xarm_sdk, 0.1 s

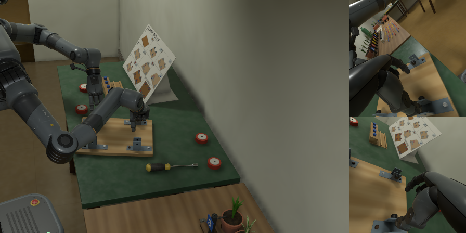R 554 -262 934, 1 1 -100, 78 62 1, 43, tips 16 6 123, 27 86 125, 6 44 74, -13 40 66. L 430 -62 940, 3 -3 -100, 25 97 -2, 51, tips 17 0 123, 28 -92 125, 6 -44 74, -13 -40 66. Base. Camera -148 -1535 2022, 47 67 -58, 85 -52 9
right.set_servo_cartesian([553.5, -262.5, 934.2, 179.3, -0.3, 128.5])
right.set_gripper_position(376)
right.move_thumb(16.3, 5.9, 123.3)
right.move_index(27.1, 86.0, 124.6)
right.move_middle(5.6, 43.8, 74.5)
right.move_ring(-13.1, 40.1, 66.4)
left.set_servo_cartesian([429.7, -62.1, 940.4, -179.0, 1.9, 165.6])
left.set_gripper_position(450)
left.move_thumb(17.2, -0.3, 123.2)
left.move_index(27.7, -91.8, 124.6)
left.move_middle(5.6, -43.6, 74.4)
left.move_ring(-13.1, -40.2, 66.4)
base.move(0.0, 0.0, 0.0)

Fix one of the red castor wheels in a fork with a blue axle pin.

right.set_servo_cartesian([525.9, -312.2, 938.3, 179.8, -0.3, 124.4])
right.set_gripper_position(380)
right.move_thumb(16.4, 5.9, 123.4)
right.move_index(27.3, 86.4, 124.9)
right.move_middle(5.6, 43.7, 73.8)
right.move_ring(-13.3, 40.0, 66.5)
left.set_servo_cartesian([451.6, -6.7, 944.1, -179.6, 4.9, 169.7])
left.move_thumb(17.2, 0.0, 123.1)
left.move_index(28.1, -91.9, 124.6)
left.move_middle(5.6, -44.0, 74.1)
left.move_ring(-13.3, -40.1, 66.1)
